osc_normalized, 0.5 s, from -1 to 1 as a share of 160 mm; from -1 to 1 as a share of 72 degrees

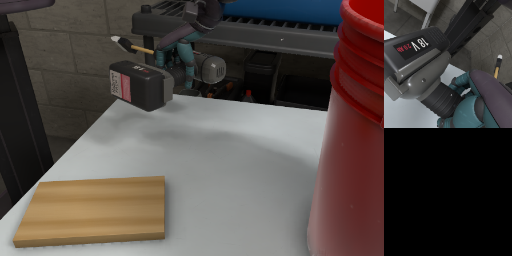R 417 350 135, 6 0 -100, -84 -54 -5, 24, tips 11 21 126, 23 60 123, 6 60 121, -15 65 121, -35 70 111. Camera 1048 30 458, -74 42 -53, 50 87 -1

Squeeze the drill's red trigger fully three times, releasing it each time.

[0.000, 0.000, 0.000, 0.000, 0.000, 0.000, 0.81, 0.000, 0.000, 0.000, 0.000, 0.000, 0.000, 0.000, 0.000, 0.000, 0.000, 0.000, 0.000, 0.000, 0.000, 0.000]
